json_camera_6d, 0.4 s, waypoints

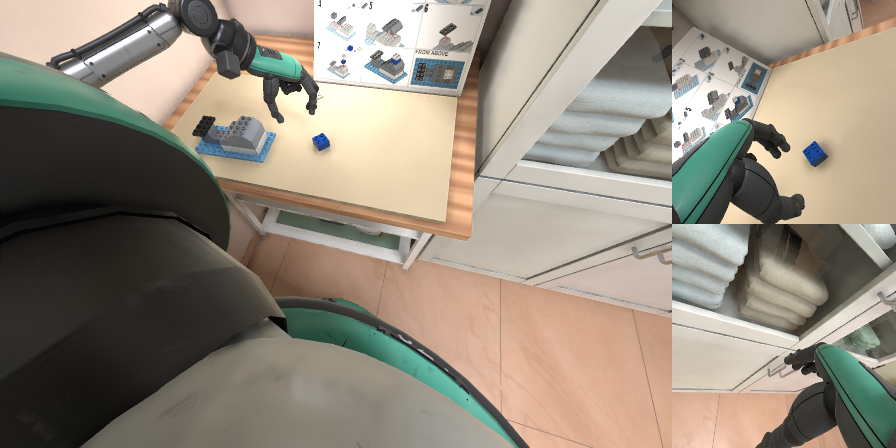R 587 27 327, 8 44 89, 69 -67 27, 96, tips 15 -12 123, 21 106 124, 4 106 125, -13 107 122, -28 104 102. L -90 -244 528, 8 44 89, -91 39 -11, 54, tips 15 -13 124, 24 -82 126, 6 -82 125, -10 -40 66, -22 -39 60. Base. Camera 465, -8 -44 -90
{"right": {"position": [0.587, 0.027, 0.327], "rotation": [-0.718, -0.597, 0.357, 0.692, -0.668, 0.274], "gripper": 0.096, "thumb": [0.015, -0.012, 0.123], "index": [0.021, 0.106, 0.124], "middle": [0.004, 0.106, 0.125], "ring": [-0.013, 0.107, 0.122], "little": [-0.028, 0.104, 0.102]}, "left": {"position": [-0.090, -0.244, 0.528], "rotation": [0.398, 0.808, -0.434, -0.914, 0.389, -0.114], "gripper": 0.054, "thumb": [0.015, -0.013, 0.124], "index": [0.024, -0.082, 0.126], "middle": [0.006, -0.082, 0.125], "ring": [-0.010, -0.040, 0.066], "little": [-0.022, -0.039, 0.060]}, "base": [0.000, 0.000, 0.000]}

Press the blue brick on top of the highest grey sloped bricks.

{"right": {"position": [0.587, 0.027, 0.327], "rotation": [-0.718, -0.597, 0.357, 0.692, -0.668, 0.274], "gripper": 0.096, "thumb": [0.015, -0.012, 0.123], "index": [0.021, 0.106, 0.124], "middle": [0.004, 0.106, 0.125], "ring": [-0.013, 0.107, 0.122], "little": [-0.028, 0.104, 0.102]}, "left": {"position": [-0.038, -0.221, 0.562], "rotation": [0.503, 0.758, -0.415, -0.861, 0.482, -0.162], "gripper": 0.054, "thumb": [0.015, -0.012, 0.124], "index": [0.024, -0.081, 0.126], "middle": [0.006, -0.082, 0.125], "ring": [-0.010, -0.040, 0.065], "little": [-0.022, -0.039, 0.059]}, "base": [0.000, 0.000, 0.000]}
